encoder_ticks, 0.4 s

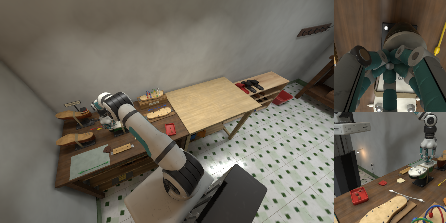R joints -6 66 62 0 52 75, 739 76 135, 0 0 -100, 37 -93 0, 8, tips 0 -12 146, 11 -4 146, 7 10 146, -8 9 147, -12 -4 146. Torso joints 834. Base. Camera 1 134 978, 49 -45 -75, -68 -74 0
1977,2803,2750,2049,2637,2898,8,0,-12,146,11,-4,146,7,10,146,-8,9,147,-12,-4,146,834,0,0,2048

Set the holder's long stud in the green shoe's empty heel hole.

1976,2807,2746,2048,2638,3446,0,0,-2,141,-3,2,137,0,0,139,1,-3,138,-1,0,139,834,0,0,2048
